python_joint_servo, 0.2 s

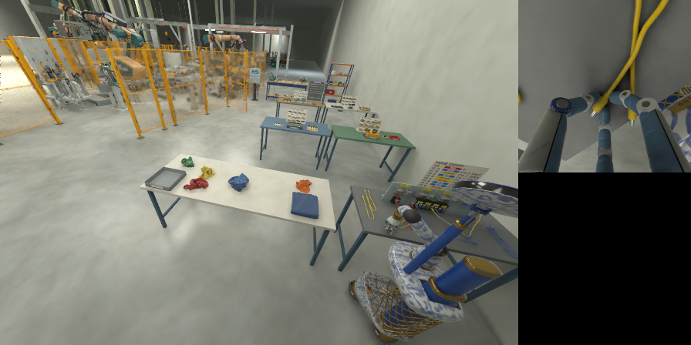R joints -90 48 -80 135 64 55 131, 347 134 15, 1 1 -100, -96 -27 -1, 19, tips 0 -17 147, 15 9 147, -16 10 147. Torso joints 506. Base. Camera -909 1130 1305, 80 16 -58, 23 -97 5
arm.servo_j([-1.568, 0.843, -1.393, 2.362, 1.112, 0.968, 2.279])
arm.gripper.move(0.019)
arm.move_thumb(0.000, -0.017, 0.147)
arm.move_index(0.015, 0.009, 0.147)
arm.move_middle(-0.016, 0.010, 0.147)
torso.move(0.506)
base.move(0.000, 0.000, 0.000)

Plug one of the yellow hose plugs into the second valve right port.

arm.servo_j([-1.557, 0.851, -1.372, 2.365, 1.123, 0.964, 2.272])
arm.gripper.move(0.016)
arm.move_thumb(0.000, -0.015, 0.146)
arm.move_index(0.014, 0.009, 0.146)
arm.move_middle(-0.015, 0.009, 0.146)
